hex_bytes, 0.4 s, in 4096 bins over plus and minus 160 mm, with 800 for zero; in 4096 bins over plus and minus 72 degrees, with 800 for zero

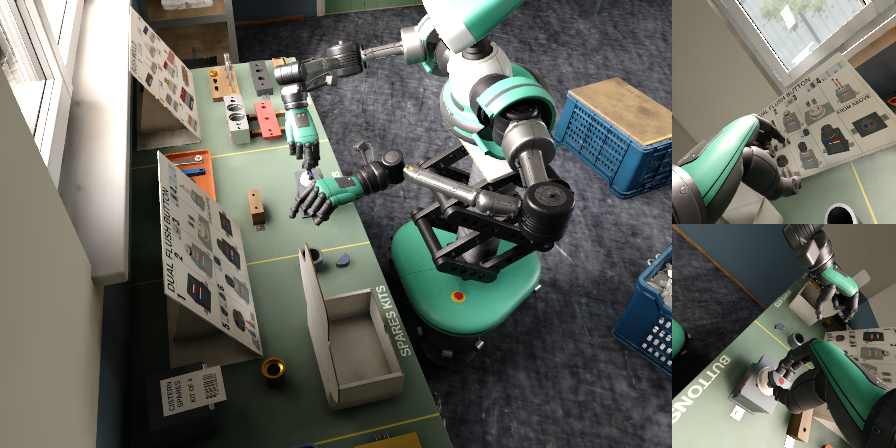R -65 906 1151, -3 100 2, 31 2 -95, 13, tips 15 33 124, 24 61 125, 6 60 126, -10 43 56, -22 42 51. L -60 870 906, -57 79 -24, 71 62 34, 38, tips 15 -11 124, 15 -83 125, 6 -43 74, -10 -41 66, -21 -39 60. Base. Camera 1047, 0 70 71, 100 0 0

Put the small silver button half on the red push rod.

7F97FA82D800800800FFF8008008008008008008008008008008008008008008008008008008008008009B8800800800800800800800800800800800800800800800800800800
